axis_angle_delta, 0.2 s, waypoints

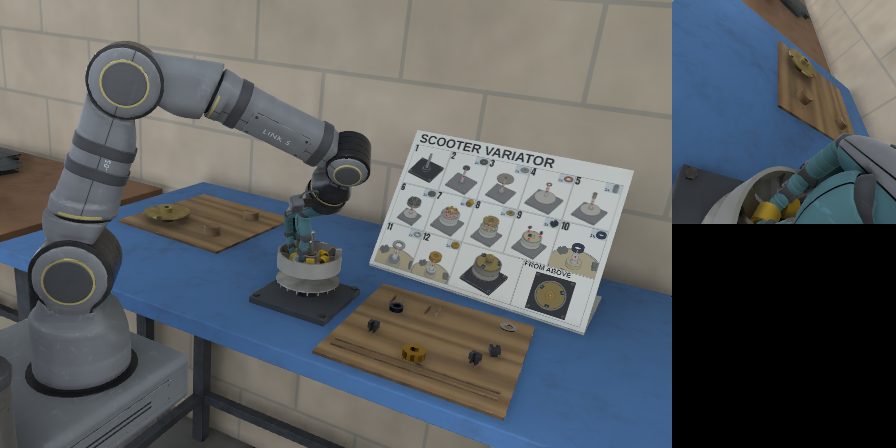R 348 -179 90, 0 0 -100, 51 86 0, 3, tips 14 29 104, 14 50 105, 6 38 52. Base. Camera -437 -614 456, 86 40 -32, 45 -89 9

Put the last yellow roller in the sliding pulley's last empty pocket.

position: 0.0 0.0 0.0; gripper: 0.1; thumb: 0.1 0.7 -0.2; index: 0.1 -0.7 -0.2; middle: 0.0 0.0 0.0
base: 0.0 -0.1 0.0
